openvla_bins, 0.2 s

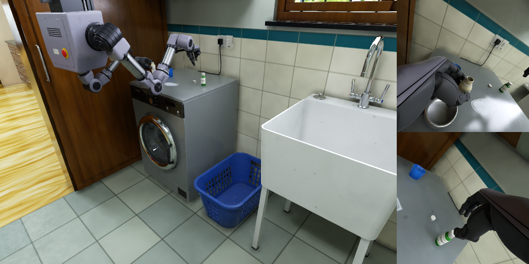R -27 -463 1618, 28 65 71, 7 -75 66, 37, tips 15 21 124, 23 72 125, 5 72 125, -11 40 66, -27 38 60. L -333 -475 1795, 79 59 -18, -49 43 -76, 23, tips 14 -29 124, 22 -67 125, 5 -68 125, -12 -43 55, -28 -40 51. Base. Camera 1384, -3 -88 -48

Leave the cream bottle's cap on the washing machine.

128 128 128 128 128 128 98 128 128 128 128 128 128 128 128 128 128 128 128 128 128 128 111 127 136 128 121 125 23 128 128 128 128 128 128 128 128 128 128 128 128 128 128 128 128 128 128
